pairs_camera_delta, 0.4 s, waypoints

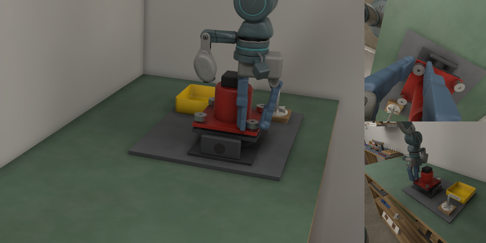R 129 3 1117, -4 93 36, -99 -9 12, 26. Camera 488, 4 -93 -36

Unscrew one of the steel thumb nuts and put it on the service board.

position x=+8 y=+3 z=-8 rotation rx=+1.8 ry=-43.9 rz=-17.1 grip=-25
